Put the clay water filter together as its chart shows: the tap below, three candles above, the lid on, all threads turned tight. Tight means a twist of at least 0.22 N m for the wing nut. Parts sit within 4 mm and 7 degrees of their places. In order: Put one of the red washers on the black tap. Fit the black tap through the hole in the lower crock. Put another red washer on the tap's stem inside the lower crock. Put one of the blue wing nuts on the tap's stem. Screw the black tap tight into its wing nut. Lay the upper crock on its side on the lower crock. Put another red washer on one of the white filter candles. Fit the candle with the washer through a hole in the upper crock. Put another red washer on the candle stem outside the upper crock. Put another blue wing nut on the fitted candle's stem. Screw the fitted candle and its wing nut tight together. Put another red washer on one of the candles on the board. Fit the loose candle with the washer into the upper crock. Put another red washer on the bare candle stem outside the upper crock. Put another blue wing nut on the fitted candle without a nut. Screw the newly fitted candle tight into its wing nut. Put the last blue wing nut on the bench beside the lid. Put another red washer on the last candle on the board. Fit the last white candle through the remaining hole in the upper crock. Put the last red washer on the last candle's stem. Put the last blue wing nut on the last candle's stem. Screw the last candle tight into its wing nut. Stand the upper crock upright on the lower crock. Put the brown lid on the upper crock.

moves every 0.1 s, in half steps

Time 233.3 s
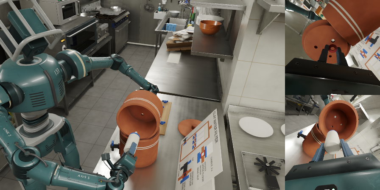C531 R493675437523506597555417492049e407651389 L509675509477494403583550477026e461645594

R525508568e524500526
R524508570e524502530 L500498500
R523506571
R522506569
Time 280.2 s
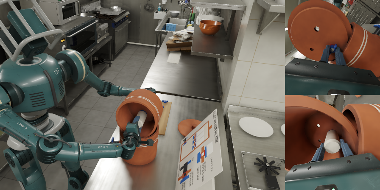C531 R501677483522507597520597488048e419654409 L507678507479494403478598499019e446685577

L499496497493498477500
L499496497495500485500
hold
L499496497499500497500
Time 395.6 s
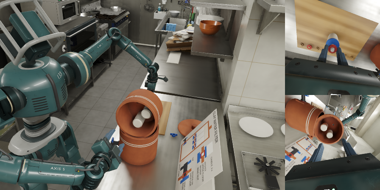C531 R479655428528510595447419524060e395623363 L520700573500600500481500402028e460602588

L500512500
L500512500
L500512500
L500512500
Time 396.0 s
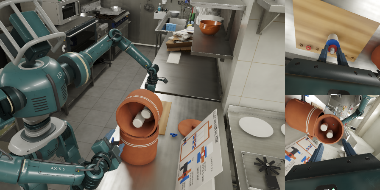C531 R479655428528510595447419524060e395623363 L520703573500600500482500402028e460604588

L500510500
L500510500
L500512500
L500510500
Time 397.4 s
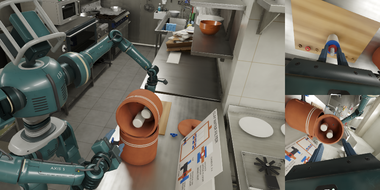C531 R479655428528510595447419524060e395623363 L521704573500600500482500402028e461606589

L500498500
hold
hold
hold
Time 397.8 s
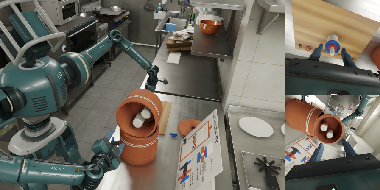C531 R479655428528510595447419524060e395623363 L521704573500600500482500402064e461605589

hold
hold
L500504500
L500520500
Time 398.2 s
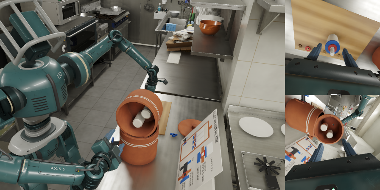C531 R479655428528510595447419524060e395623363 L521705573500600500482500402068e461606589

L500538500
L502544501
L502540501
L500524500
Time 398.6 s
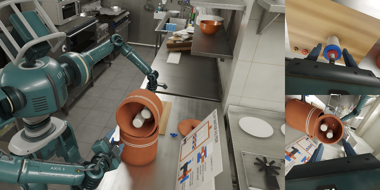C531 R479655428528510595447419524060e395623363 L521713573500600500482500402068e463613590

L500508500500500500500
hold
hold
L500500500500500500460
L500498500500500500460
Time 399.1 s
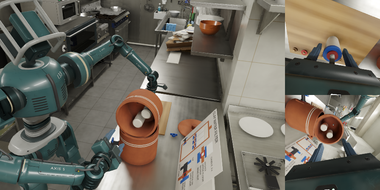C531 R479655428528510595447419524060e395623363 L521714573500600500482500402068e463614590

L500498500500500500460
L500500500500500500460
L500502500500500500490
L500502500500500500490
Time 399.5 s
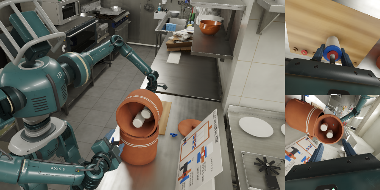C531 R479655428528510595447419524060e395623363 L521713573500600500482500402049e463613590

L500502500500500500490
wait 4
R483494509495498481512 L500480500
R466488519492494458500 L499458502502498501500
R448486525487490435500 L490444513504490500500
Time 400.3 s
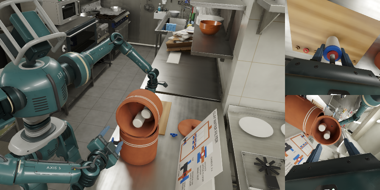C531 R475653430527508596431433526072e391624361 L520708573499600501483501401049e462610589

R440486527483488418500 L472446521504478505500
R437488528480490407500 L440452500491462511500
R438492526480490400500 L410458471474450517500
R440496523481490398500 L396472444459448522500
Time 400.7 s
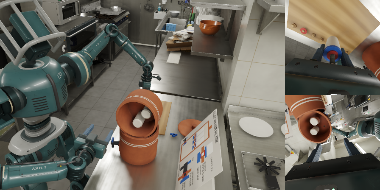C531 R463651436525505597404487525072e381631357 L509699572493599492508493401049e455597588

R445500519481492398500e457538491 L396484428449450528500
R451504516482494399500e462536494 L400492418445452530500
R453508512483494398500 L403490413446452533500
R457514507482496397500 L401486407448450537500
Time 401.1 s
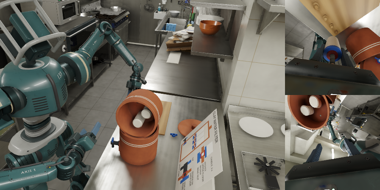C531 R451652439521500598428568516072e372639355 L485696554482582447552462423049e445595593

R462516501483498398500 L408480404451448541500
R466522499483498398500 L415482399454448547500
R471526495483498398500 L426482397458448552500
R476530493483500398500e474538508 L438486392463446559500
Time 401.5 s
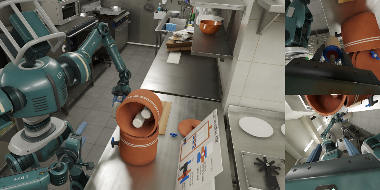C531 R444657439519497598495600504072e365649356 L467692532485554417588469464049e440597596

R479534488483502398500e476534509 L452488388467448564500
R483538485483502398500e478536510 L462494383470452571500
R488544481483502398500e480542514 L470498376474458573500
R492548479483504398500e485542517 L474498374479464576500
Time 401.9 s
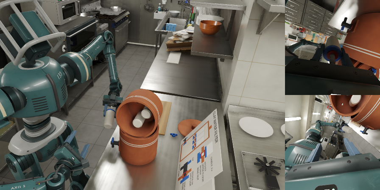C531 R440666435517495598565576492072e360657359 L459691507494529405599517499049e446609598

R494552475483504398500e488538516 L474498374483472576500
R498554471483504402500 L472494373485480577500
R503552471484502412500 L471490374488484581500
R505544475489502431500 L467480374490490584500
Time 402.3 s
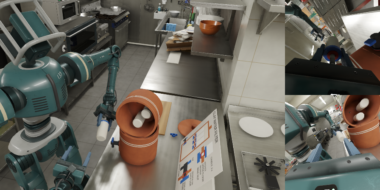C531 R440676430516495599596523485072e358665362 L454689483495518402577564508049e458630595

R506534482492502451500 L465472378492494588500
R503518490495502474500 L466466388494498589500
L470464401495502583500
L479468425497502565500
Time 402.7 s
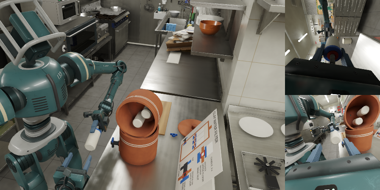C531 R441681427516495599599500484072e359669364 L446682458486508401516598506049e467651584

L487474446498502547500
L494486471499500525500e511522477
L499494490499500506500
hold
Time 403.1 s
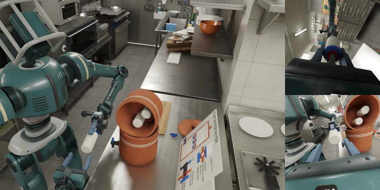C531 R441681427516495599599500484072e359669364 L445679453484506401500600506049e470657578

hold
hold
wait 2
R508504521500498500500
R515508541
